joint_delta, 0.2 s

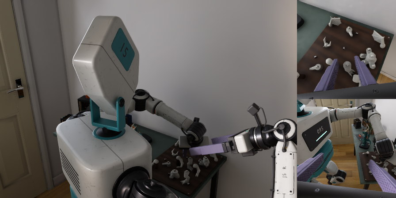R joints 67 58 -30 104 -37 96 -34, 335 -161 1072, -28 83 -48, 96 22 -18, 128. L joints 98 10 -106 87 -108 98 129, 542 116 809, 34 46 -82, 80 -60 0, 46. Torso joints 227. Camera -231 -671 1533, 52 77 -37, 83 -56 -1

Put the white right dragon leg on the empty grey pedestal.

L489499493498491492506500
